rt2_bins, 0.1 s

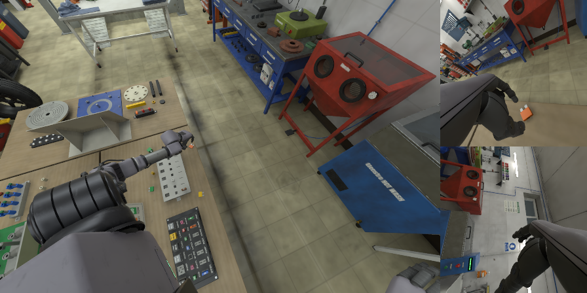R 509 -376 1269, 72 -62 -30, 67 53 51, 96, tips 15 -12 123, 26 105 124, 5 106 125, -16 106 122, -40 102 103. L 352 575 904, -3 3 -100, -94 -35 2, 24, tips 15 -19 124, 23 -73 126, 5 -44 74, -11 -40 66, -27 -37 59. Base. Camera 201 51 1763, 31 38 -87, 78 -63 0

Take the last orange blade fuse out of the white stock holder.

0 128 128 128 128 128 128 0 128 128 128 128 128 128 128 128 128 128 128 128 128 128 128 129 129 127 129 127 114 191 128 128 128 128 128 128 128 128 128 128 128 128 128 128 128 128 128 128
